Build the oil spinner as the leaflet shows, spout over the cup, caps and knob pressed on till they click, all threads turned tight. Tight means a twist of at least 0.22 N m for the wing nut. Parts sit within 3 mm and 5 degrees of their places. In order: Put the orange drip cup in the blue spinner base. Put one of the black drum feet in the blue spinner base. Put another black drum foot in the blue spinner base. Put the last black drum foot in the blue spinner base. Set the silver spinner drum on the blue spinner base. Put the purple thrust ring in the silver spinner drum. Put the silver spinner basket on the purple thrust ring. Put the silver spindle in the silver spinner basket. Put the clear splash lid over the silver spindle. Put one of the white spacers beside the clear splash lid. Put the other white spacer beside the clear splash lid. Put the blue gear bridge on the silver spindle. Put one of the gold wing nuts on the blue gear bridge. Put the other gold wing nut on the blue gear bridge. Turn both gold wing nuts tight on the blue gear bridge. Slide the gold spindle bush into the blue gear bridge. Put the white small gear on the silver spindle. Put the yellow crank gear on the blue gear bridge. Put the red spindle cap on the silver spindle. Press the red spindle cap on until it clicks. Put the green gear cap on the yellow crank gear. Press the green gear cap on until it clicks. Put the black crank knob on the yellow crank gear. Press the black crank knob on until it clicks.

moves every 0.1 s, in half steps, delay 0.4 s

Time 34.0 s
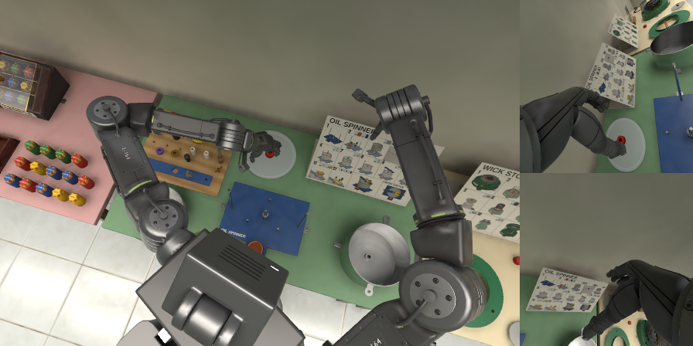C569 R581658341500600500571500570080t513490603i518589604m503590605r489590602l476588586e572618248 L513726349500600499407500462063t513499604i520423605m505423605r492467555l482467550e416674346

Le499536494
Le500544491
Le503554489
Le503566485
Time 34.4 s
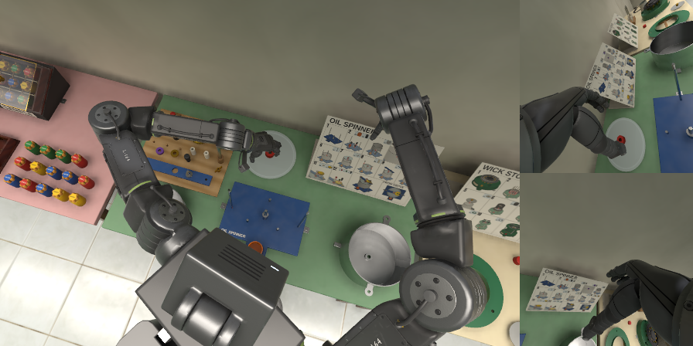C569 R581658341500600500571500570080t513490603i518589604m503590605r489590602l476588586e572618248 L513726349500600499407500462063t513499604i520423605m505423605r492467555l482467550e416678345

L499498498e507578480
Le515594473
L496500500503498501500t500496500i500503500m500503500e517598468
L483510507503494501500t500494500i500505500m500505500
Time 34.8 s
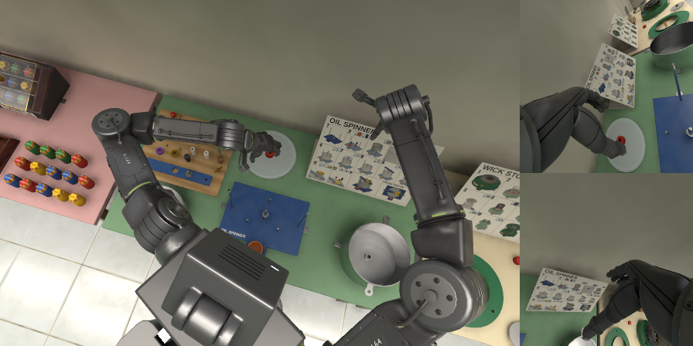C569 R581658341500600500571500570080t513490603i518589604m503590605r489590602l476588586e572618248 L513726349500600499407500462063t513499604i520423605m505423605r492467555l482467550e416686344

L467520518503490501500i500505500
L440538533500484500500t500495500i500505500m500505500
L420550546500478500500i500502500m500501500e427462458
L404560555500474500500t500492500i500504500m500504499r500499499l500500499e427482442
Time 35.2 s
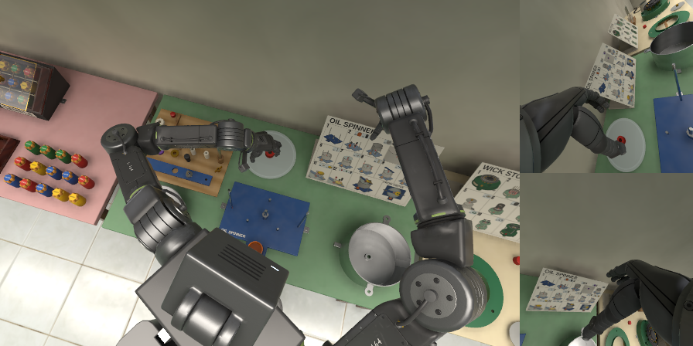C569 R581658341500600500571500570080t513490603i518589604m503590605r489590602l476588586e572618248 L512727349500600500408500462058t513496604i520425605m505425605r492467555l482467550e417699339

L397564558501472502500t500499500i500501500m500501500r500499500l500501500
L394568560501472502500t500494500i500504500m500504500
L391568564501470502500t500502500i500500501m500501500r500500501l500500501
L390570562501470502500i500499500
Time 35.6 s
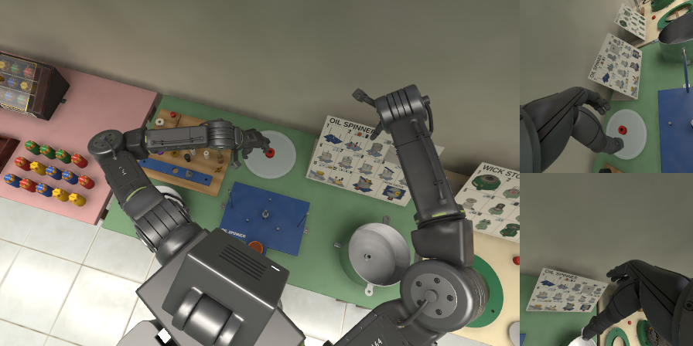C569 R580658341500600500571500570080t513490603i518589604m503590605r489590602l476588586e572618248 L502734356501600499412500452048t513490604i520430605m505429605r492467555l482467550e407695333

L389570563501470502500i500499500m500499500
L390570562501470502500
L390570562501470502500
L392570561501470502500
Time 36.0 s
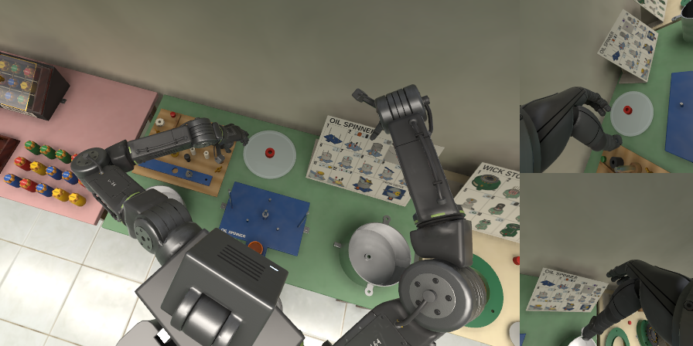C569 R581658341500600500571500570080t513490603i518589604m503590605r489590602l476588586e572618248 L488743366501600499419500441044t513488604i520432606m505432605r492466555l482467550e401699323

L394570560501470502500
L394570560501470502500e500512484
L395570562501470502500e503510494
L395570562501470502500
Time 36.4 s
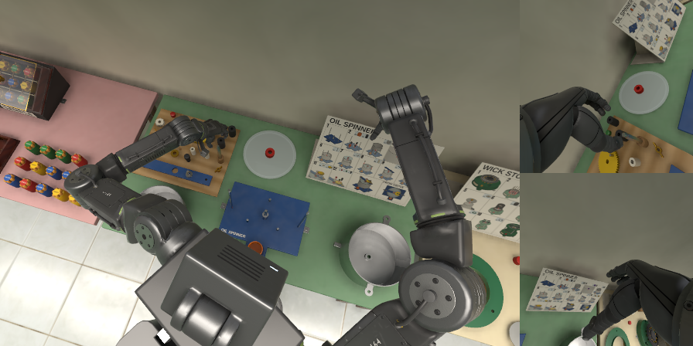C569 R581658341500600500571500570080t513490603i518589604m503590605r489590602l476588586e572618248 L468755378501600499431500427047t513490604i520431605m505431605r492466555l482467550e396704312

L395570562503470501500
L395570562503470501500
L397570561500470500500
L397570561500472500500
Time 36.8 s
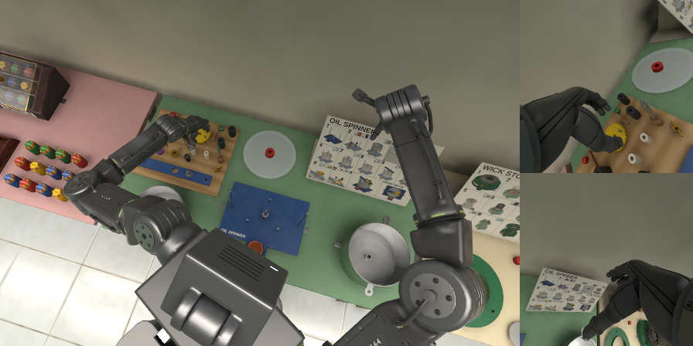C569 R581658341500600500571500570080t513490603i518589604m503590605r489590602l476588586e572618248 L454765387500600500442500418047t513490604i520431605m505431605r492466555l482467550e396705310

L400568559501472502500
L416564551501474502500
L434560538501478502500
L461558524503482501500
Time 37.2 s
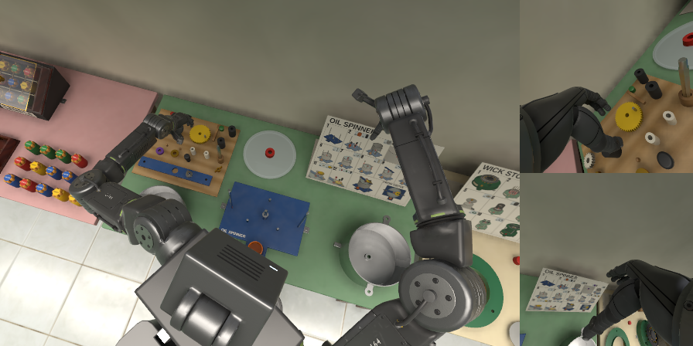C569 R581658341500600500571500570080t513490603i518589604m503590605r489590602l476588586e572618248 L435778399500600500458500409047t513490604i520431605m505431605r492466555l482467550e399708313

L482554510503488501500
L496538502
L504522498500496500500
hold
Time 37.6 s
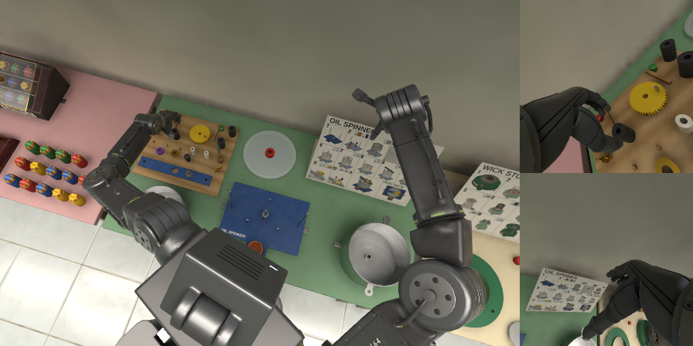C569 R581658342500600500571500570080t513490603i518589604m503590605r489590602l476588586e572618248 L422788406500600500470500405047t513490604i520431605m505431605r492466555l482467550e405712317

hold
L501498497
hold
L500506496t500495500i500505500m500505500
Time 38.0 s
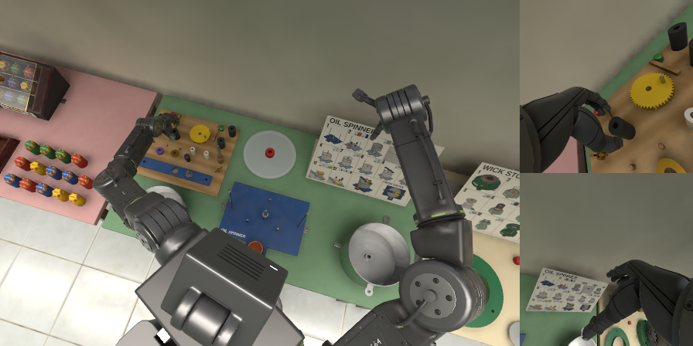C569 R581658341500600500571500570080t513490603i518589604m503590605r489590602l476588586e572618248 L422793407500600500473500404047t513490604i520431605m505431605r492466555l482467550e409715318

L500524496
L502534495t500495500i500505500m500505500
L501536497t500496500i500505500m500505500
L501526497t500496500i500505500m500505500
Lt500496500i500506500m500505500
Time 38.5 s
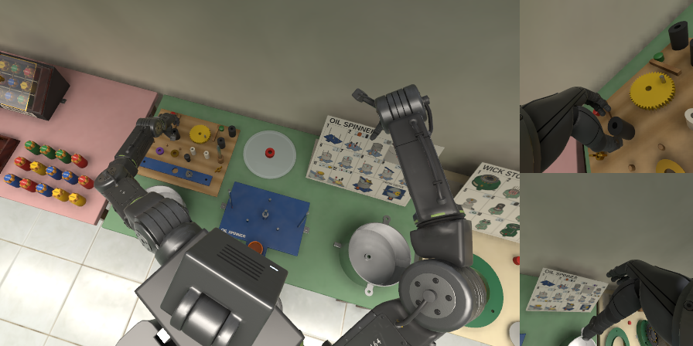C569 R581658341500600500571500570080t513490603i518589604m503590605r489590602l476588586e572618248 L422794407500600500473500404040t513487604i520434606m505434605r492466555l482467550e410716319

Lt499496500i500506500m500505500
Lt499496500i500506500m500505500
Lt500501500i500502500m500505500
Lt501493499i499503499m500503499r500500499l500500499
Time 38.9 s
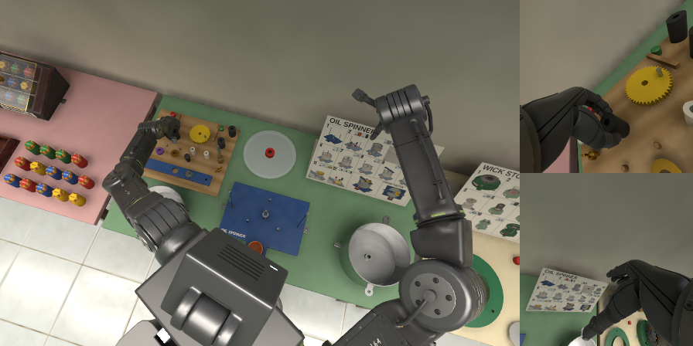C569 R581658342500600500571500570080t513490603i518589604m503590605r489590602l476588586e572618248 L422799407500600500473500404030t513483604i520440606m505440605r492466555l482467550e414719320

Lt502484496i499506498m500505497r500500497l500500498
Lt502476493i499509497m500508496l501500498
Lt502478493l501500498
Li499511497m499510497r500500498l501500498
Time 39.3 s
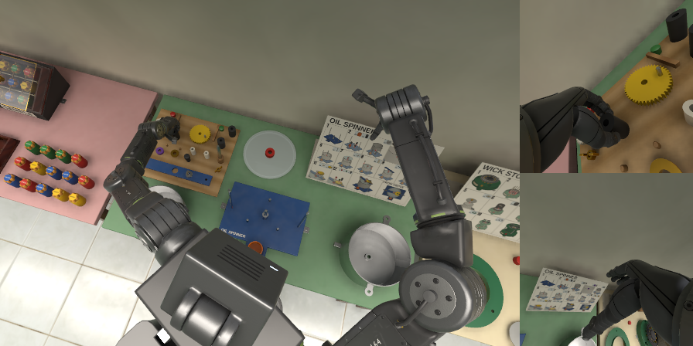C569 R581658341500600500571500570080t513490603i518589604m503590605r489590602l476588586e572618248 L422800407500600500473500404027t513483605i520444606m505444606r492466555l482467550e414719320

L500496496t502480494i498511497r500500498
L500494496m499511496r500500498l500500498
Lr500500498l500500498
hold
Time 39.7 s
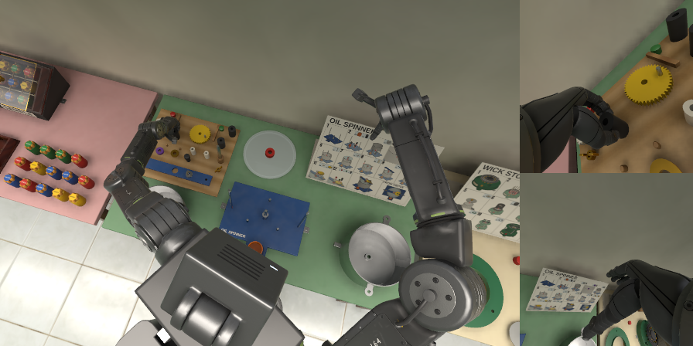C569 R581658341500600500571500570080t513490603i518589604m503590605r489590602l476588586e572618248 L422800407500600500473500404023t513479604i520444605m506443605r492466553l483467548e414719320

Lr500500498l500500498
hold
hold
L501474497500502500500r500499499l500499499
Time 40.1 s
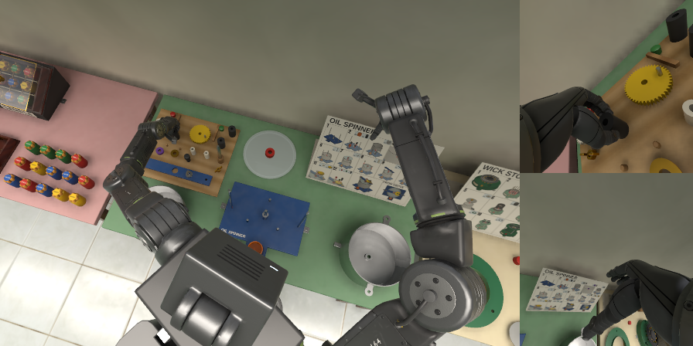C569 R581658341500600500571500570080t513490603i518589604m503590605r489590602l476588586e572618248 L422799407500600500474500404023t513480604i520444605m505443605r492466549l482467545e414718320

L500454496500506500500
L508438489500512500500
L519438476500520500500
L541448450500528500500r499499499l500499499
L563460427500534500500
L582470405500538500500
